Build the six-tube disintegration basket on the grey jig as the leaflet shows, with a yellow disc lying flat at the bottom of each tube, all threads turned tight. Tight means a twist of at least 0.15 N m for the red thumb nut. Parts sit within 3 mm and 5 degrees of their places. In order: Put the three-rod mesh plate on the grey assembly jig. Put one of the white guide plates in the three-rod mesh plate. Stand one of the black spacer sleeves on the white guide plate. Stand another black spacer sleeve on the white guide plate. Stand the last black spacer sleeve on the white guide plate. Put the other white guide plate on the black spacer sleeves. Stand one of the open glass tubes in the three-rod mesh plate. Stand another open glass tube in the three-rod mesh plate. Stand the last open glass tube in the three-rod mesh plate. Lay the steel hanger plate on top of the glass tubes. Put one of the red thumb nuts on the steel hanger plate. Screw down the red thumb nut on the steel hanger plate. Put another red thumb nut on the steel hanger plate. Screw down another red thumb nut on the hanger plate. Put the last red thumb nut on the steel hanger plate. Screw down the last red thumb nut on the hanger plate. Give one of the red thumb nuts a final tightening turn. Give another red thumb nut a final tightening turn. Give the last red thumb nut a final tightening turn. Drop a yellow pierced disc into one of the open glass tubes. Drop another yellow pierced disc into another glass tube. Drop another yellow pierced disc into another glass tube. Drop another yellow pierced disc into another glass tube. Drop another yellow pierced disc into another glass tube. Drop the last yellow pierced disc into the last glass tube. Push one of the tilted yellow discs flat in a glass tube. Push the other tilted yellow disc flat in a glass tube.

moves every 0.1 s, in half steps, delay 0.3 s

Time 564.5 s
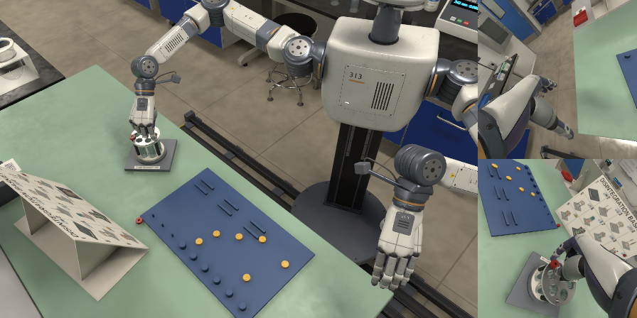C548 R415723480499600499487499401001t506535624i524557626m507545570r490541562l478541556e472656561 L564697350500600500537500593096t515512623i521394624m504394625r487393622l472396602e649683380

hold
Rt509514495
Rt504500500i499501500
Rt503497500i500504500
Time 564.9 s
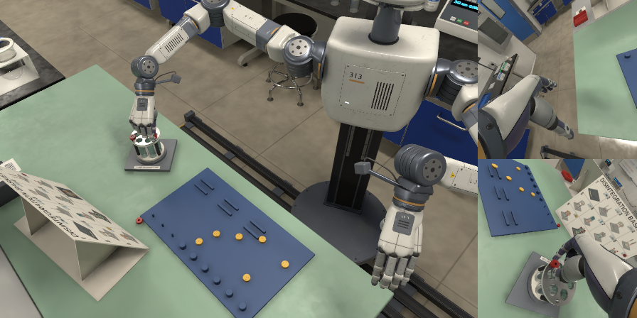C548 R415723480499600499487499401005t511532625i517560626m507545570r490541562l478541556e472656561 L564697350500600500537500593096t515512623i521394624m504394625r487393622l472396602e649683380

Rt502496500i500504500
Rt498498499i503503499
Rt491501499i508500499
Rt487504500i512496500
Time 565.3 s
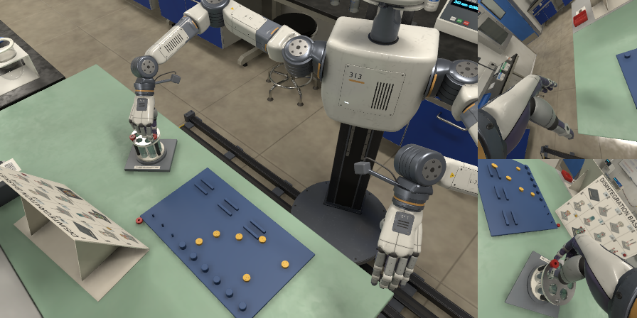C548 R415723480499600499487499401009t515530625i515563626m507545570r490541562l478541556e472656561 L564697350500600500537500593096t515512623i521394624m504394625r487393622l472396602e649683380

Rt488506500i511494500
Rt495508500i504492500
Rt504510499i497490498
Rt509512498i493488496
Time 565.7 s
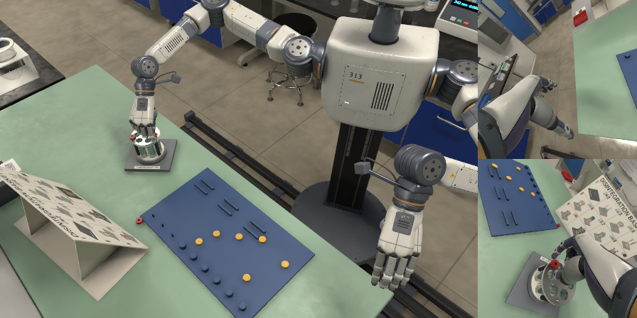C548 R415723480499600499487499401008t505531624i526563625m507545570r490541562l478541556e472656561 L564697350500600500537500593096t515512623i521394624m504394625r487393622l472396602e649683380

Rt512508499i495491497
Rt511507499
Ri496492497
Rt510509497i495491496
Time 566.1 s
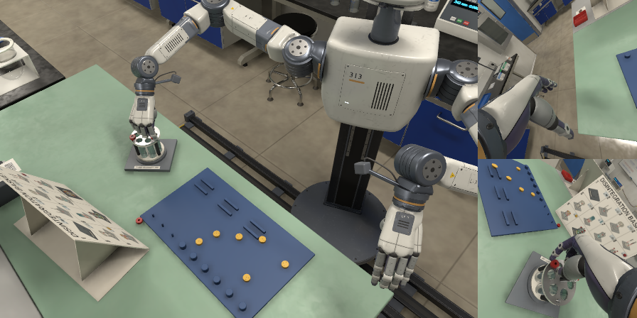C548 R415723480499600499487499401000t503537624i526556625m507545570r490541562l478541556e472656561 L564697350500600500537500593096t515512623i521394624m504394625r487393622l472396602e649683380

Rt510509497i495491496
Rt510511496i495490496
Rt510512496
Rt509513496i497488496
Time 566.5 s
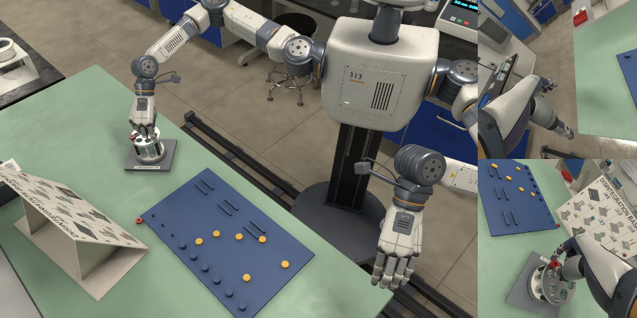C548 R415723480499600499487499401002t508534625i523558626m507545570r490541562l478541556e472656561 L564697350500600500537500593096t515512623i521394624m504394625r487393622l472396602e649683380

Rt508513496i499488496
Rt503500500i498501500
Rt502497500i499503500
Rt501496499i499505499
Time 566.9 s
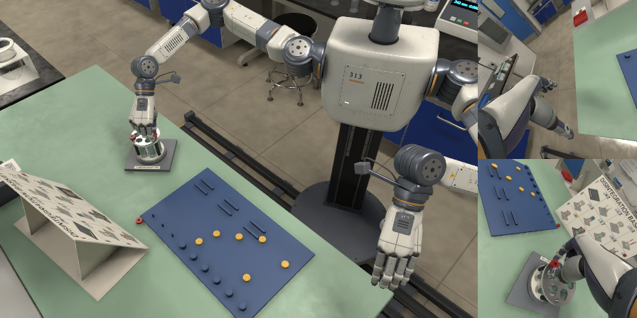C548 R415723480499600499487499401005t514532625i516560626m507545570r490541562l478541556e472656561 L564697350500600500537500593096t515512623i521394624m504394625r487393622l472396602e649683380

Rt499497499i501503499
Rt493499500i506501500
Rt488503500i511497500
Rt487506500i512494500
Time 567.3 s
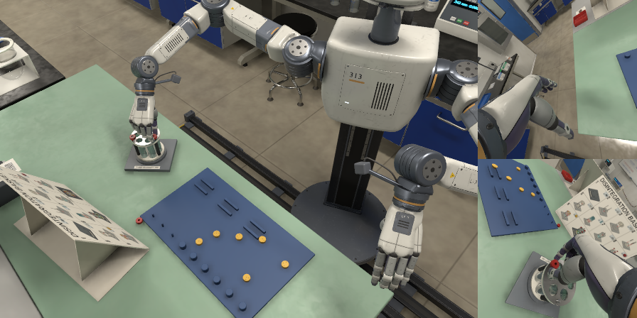C548 R416723480499600499487499401010t516529624i515564625m507545570r490541562l478541556e472656561 L564697350500600500537500593096t515512623i521394624m504394625r487393622l472396602e649683380

Rt493507500i507493500
Rt501509499i500492499
Rt508512498i495489497
Rt510512498i494488496
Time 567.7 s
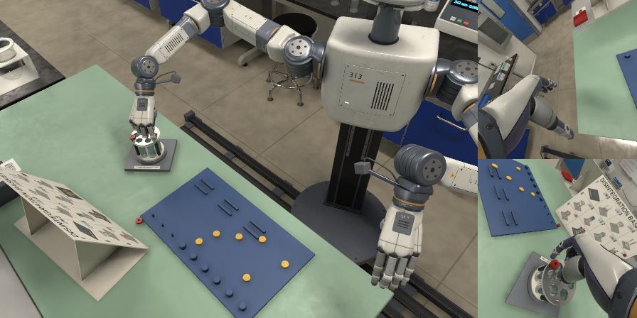C548 R415723480499600499487499401005t502532624i528561625m507545570r490541562l478541556e472656561 L564697350500600500537500593096t515512623i521394624m504394625r487393622l472396602e649683380

Rt510507499i495492497
Rt510507499
Rt511507498i496492497
Rt511509497i496492496
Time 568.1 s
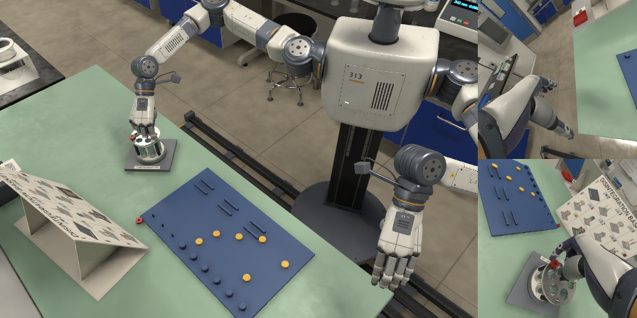C548 R415723480499600499487499401000t504537624i526556625m507545570r490541562l478541556e472656561 L564697350500600500537500593096t515512623i521394624m504394625r487393622l472396602e649683380

R500502500t511510497i495491496
Rt511511497
Rt510512496i496489496
Rt510513495
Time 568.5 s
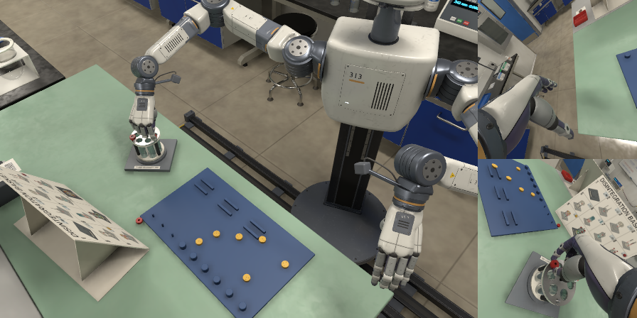C548 R415723480499600499487499401002t508534624i522558625m507545570r490541562l478541556e472656561 L564697350500600500537500593096t515512623i521394624m504394625r487393622l472396602e649683380

hold
Rt503499499i499502500
Rt502496500i500505500
Rt500496500
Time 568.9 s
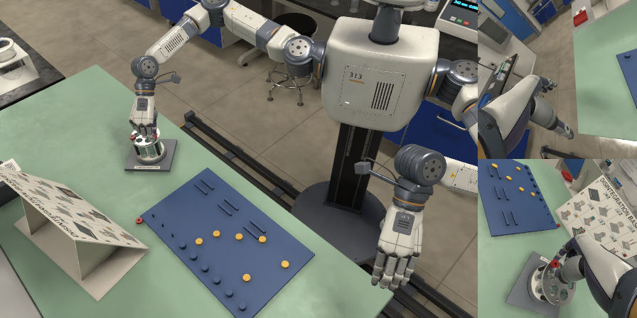C548 R415723480499600499487499401005t514532624i516560625m507545570r490541562l478541556e472656561 L564697350500600500537500593096t515512623i521394624m504394625r487393622l472396602e649683380

Rt496498500i504503500
Rt490501500i509499500
Rt487505500i512495500
Rt490507500i509493500
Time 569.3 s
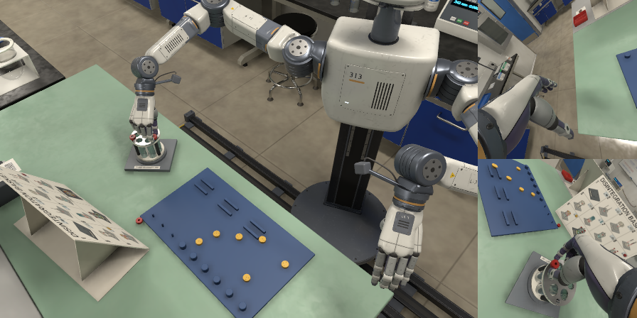C548 R416723480499600499487499401011t515528624i517565625m507545570r490541562l478541556e472656561 L564697350500600500537500593096t515512623i521394624m504394625r487393622l472396602e649683380

Rt497509500i503492499
Rt505511499i496490498
Rt510512498i494488496
Rt511508499i495491497
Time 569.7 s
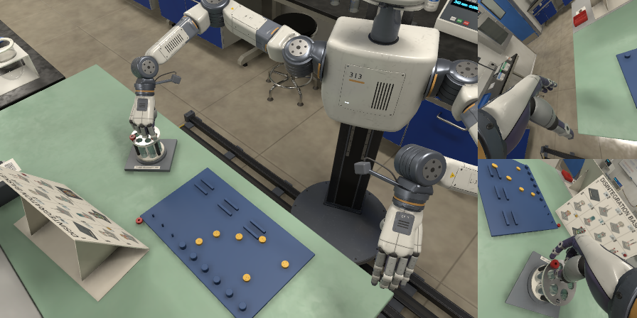C548 R415723480499600499487499401004t502533624i529559626m507545570r490541562l478541556e472656561 L564697350500600500537500593096t515512623i521394624m504394625r487393622l472396602e649683380

Ri496492497
Rt510508498
Rt511508497i496491496
Rt511509497i495491496
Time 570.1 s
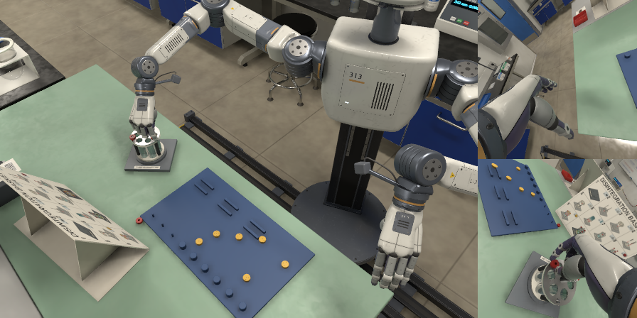C548 R415723480499600499487499401000t505537625i526556625m507545570r490541562l478541556e472656561 L564697350500600500537500593096t515512623i521394624m504394625r487393622l472396602e649683380

Rt512510497i495491496
Rt511511496i495490496
Rt511513496
hold
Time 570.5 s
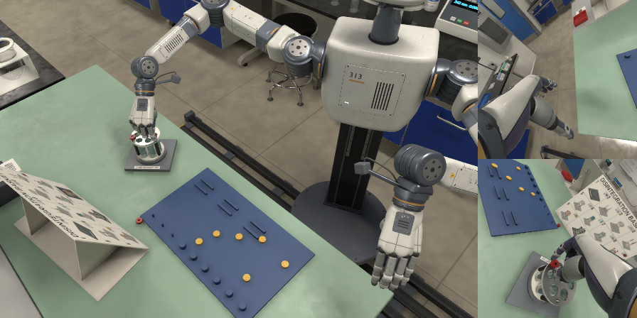C548 R415723480499600499487499401003t508534624i522558626m507545570r490541562l478541556e472656561 L564697350500600500537500593096t515512623i521394624m504394625r487393622l472396602e649683380

Rt505500500i498501500
Rt503497500i498504500
Rt502496499i499504499
Rt498498499i502503499
